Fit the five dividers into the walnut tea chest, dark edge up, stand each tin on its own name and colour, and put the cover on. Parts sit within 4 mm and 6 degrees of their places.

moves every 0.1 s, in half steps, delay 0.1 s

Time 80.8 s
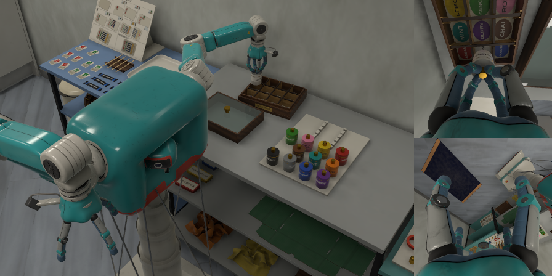C540 R436699412499600500560500580126t500427623i572500623m500572623r428500623e381665455 L548792709499600501519501402010t500512623i512500623m500489623r489500623e482746681

hold
hold
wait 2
L500498500
L500502500501500498500
L500504500
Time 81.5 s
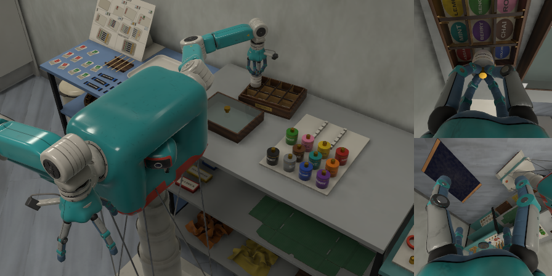C540 R436699412499600500560500580126t500427623i572500623m500572623r428500623e381665455 L548793709500600501519501402010t500512623i512500623m500489623r489500623e482746681

L500508500
L500508500
L500510500
L500510500i481501489r518501489
L500510500i481501489r518501489
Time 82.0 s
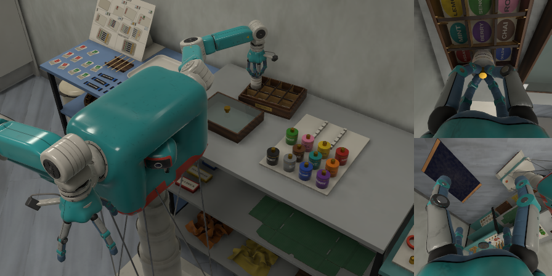C540 R436699412499600500560500580126t500427623i572500623m500572623r428500623e381665455 L548796709500600501519501402010t500512623i512500623m500489623r489500623e481748681

L500508500i481501489r518501489
L500508500i481501489r518501489
L500508500i481501489r518501489
L500510500i481501489r518501489
L500510500i481501489r518501489
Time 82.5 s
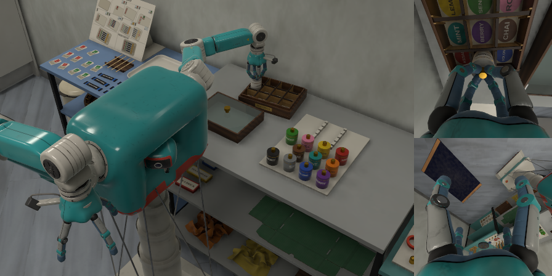C540 R436699412499600500560500580126t500427623i572500623m500572623r428500623e381665455 L548799709500600501519501402010t500512623i512500623m500489623r489500623e482749680

L498510499i481501489r518501489
L498508499i481501489r518501489
L500508500i481501489r518501489
L502508501i481502489r518502489e503512497
L500510500i481502489r518502489
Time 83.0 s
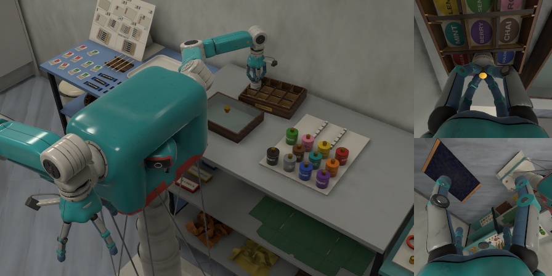C540 R436699412499600500560500580126t500427623i572500623m500572623r428500623e381665455 L548802709500600501519501402010t500512623i512500623m500489623r489500623e481750680

L500508500i481502489r518502489
L500504500i481502489r518502489
Li481502489r518502489
Li481502488r518502488
Li481502488r518502488
Lt500490495i485501492m500514492r515501492
Lt500496498i494501497m500506497r506501497
Lt500501500i501500500m500499500r499500500
L500496500t500502500i502500500m500498500r498500500
L500494500t500503500i503500500m500497500r497500500
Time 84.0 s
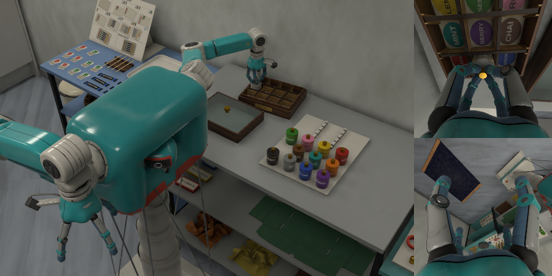C540 R436699412499600500560500580126t500427623i572500623m500572623r428500623e381665455 L548804709500600501518501402014t500514623i514500623m500487623r487500623e482752680

L501486498t500504500i504500500m500496500r496500500
L502478494t500505500i506500500m500494500r494500500
L505474481
L511474466i503500500m500496500r496500500
L517478449500502500500t500501500
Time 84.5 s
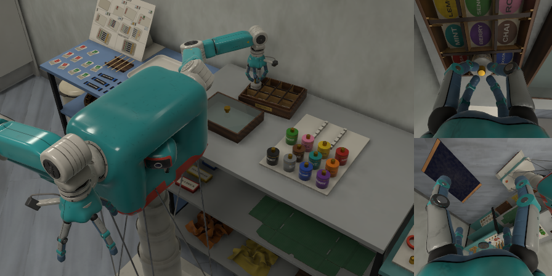C540 R436699412499600500560500580126t500427623i572500623m500572623r428500623e381665455 L549800706500600501519501402025t500520623i520500623m500481623r481500623e481750680

L521482433
L526488416e513514497
L531492405e522518495
L534494399499502502500e530516495
L535496397
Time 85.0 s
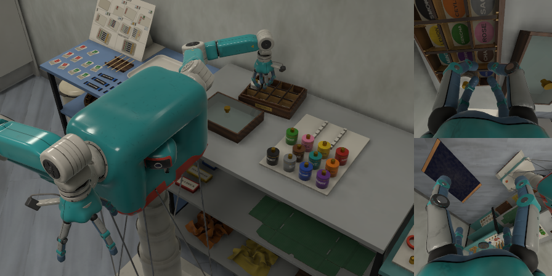C540 R436698412499600500560500580126t500427623i572500623m500572623r428500623e381665455 L556796685501600502517501402027t500520623i521500623m500480623r480500623e486752679

L533498395
L534496393498502499500
L536496394e557500494
L535498396500502500500e563482498
L533498397
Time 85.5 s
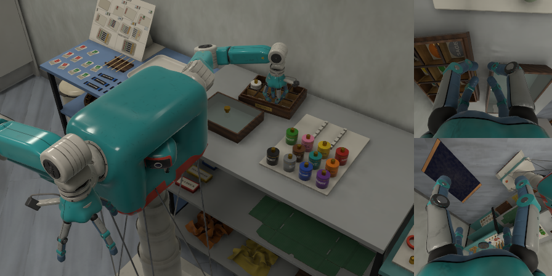C540 R436699412499600500560500580126t500427623i572500623m500572623r428500623e381665455 L566796657500600501516501401027t500520623i521500623m500480623r480500623e500752679

L532498399e573480488
L530496407498502499500e571468487
L525498418e566472484
L521500433
L518500445
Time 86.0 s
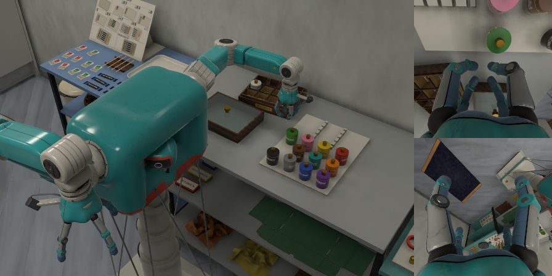C540 R436699412499600500560500580126t500427623i572500623m500572623r428500623e381665455 L574797634500600501514501401028t500520623i521500623m500479623r480500623e515747676

L513500458
L509500471
L504500485500500500500
hold
hold
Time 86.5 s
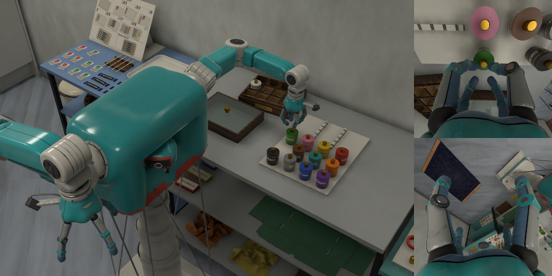C540 R436699412499600500560500580126t500427623i572500623m500572623r428500623e381665455 L577797624500600501514501401028t500520623i521500623m500479623r480500623e524746672

hold
hold
L501512498
L501524498
L501528498498500499500
L501524498t500496500i496500500m500504500r504500500
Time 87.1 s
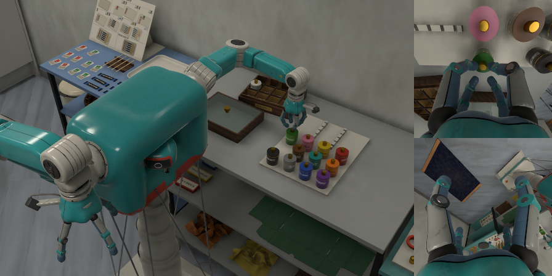C540 R436699412499600500560500580126t500427623i572500623m500572623r428500623e381665455 L577800624500600501514501401028t500520623i521500623m500479623r480500623e524746672

L500520500i495500500m500505500
L500514500t500495500i495500500m500505500r504500500
Lt500495500i495500500m500505500r505500500
Lt500495500i495500500m500505500
L499498502t500495500i495500500m500505500r505500500
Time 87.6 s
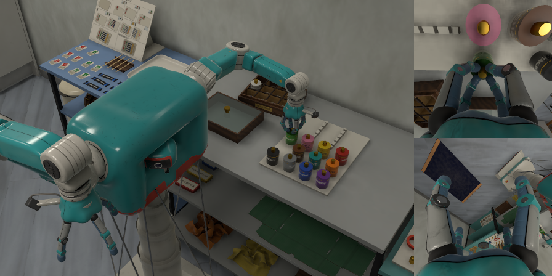C540 R436699412499600500560500580126t500427623i572500623m500572623r428500623e381665455 L578805623500600500514500401015t500514623i515500623m500485623r485500623e524749672

Lt500501500i499500500m500501500r505500500
Lt500499499i498500499m500502499r501500500
Lt500493496i490500495m500510495r507500496
Lt500488494i483500491m500516492r514500492
hold
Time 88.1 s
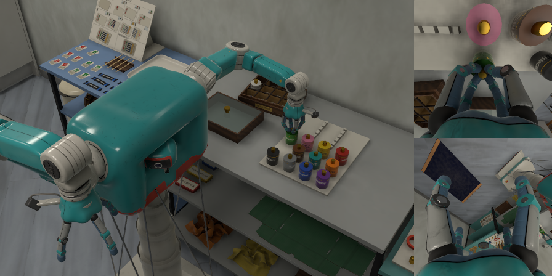C540 R436699412499600500560500580126t500427623i572500623m500572623r428500623e381665455 L578805624500600500514500401011t500512623i513500623m500488623r488500623e524749672

L498490499i485500492
L500476500t500490495
L500456500m500515492r513500492
L500440500r514500492
L497428510t500489495i484500491m500516491r515500492
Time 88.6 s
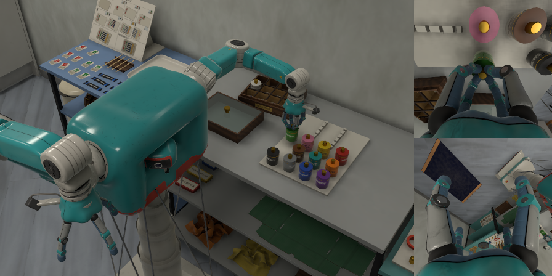C540 R436699412499600500560500580126t500427623i572500623m500572623r428500623e381665455 L578797623500600500514500401011t500512623i512500623m500488623r488500623e524745672

L496422530t500488493i482500489m500518489r516500490
L495434559t500486492i480500488m500520488r518500489e471480517
L494458585e452482525
L495478600e446494523
L493490606e447504519
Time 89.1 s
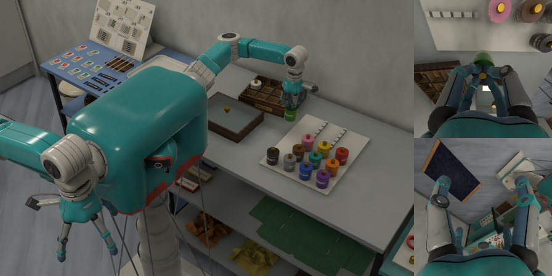C540 R436699412499600500560500580126t500427623i572500623m500572623r428500623e381665455 L576783640500600500514500401010t500511623i512500623m500488623r488500622e515741677

L493494606
L495498606
L495498606
L493500606
L494500604
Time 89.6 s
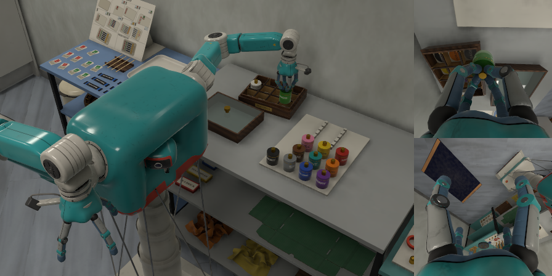C540 R436699412499600500560500580126t500427623i572500623m500572623r428500623e381665455 L574783669500600500514500401010t500511623i512500623m500488623r488500622e504742680

L494504602
L495508592
L495514581501500498500
L497520561e501516498
L498530539e503526495
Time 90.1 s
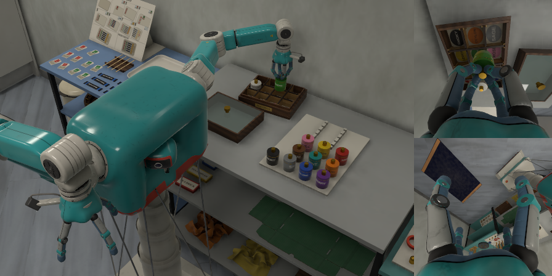C540 R436699412499600500560500580126t500427623i572500623m500572623r428500623e381665455 L573787692501600500514500401010t500511623i512500623m500488623r488500622e502742681

L499534520e501520496
L500528508
L499518502
hold
L501500498
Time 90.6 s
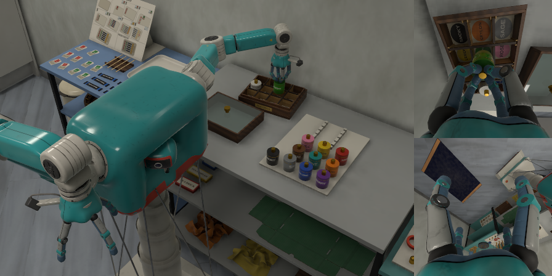C540 R436699412499600500560500580126t500427623i572500623m500572623r428500623e381665455 L572793695501600501514501401010t500511623i512500623m500488623r488500622e502746680

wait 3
L500498500
L501502498501500498500
L501506498501500496500
L501508498
L500508500
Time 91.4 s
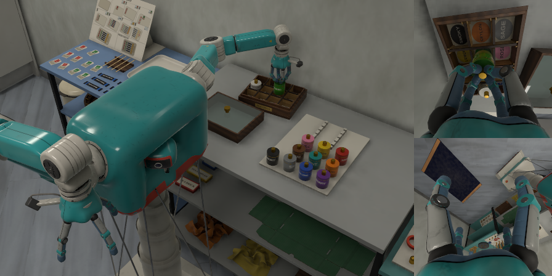C540 R436699412499600500560500580126t500427623i572500623m500572623r428500623e381665455 L573794694502600501514501401010t500511623i512500623m500488623r488500622e501747680

L500508500
L500508500
L500510500
L500510500
L500508500
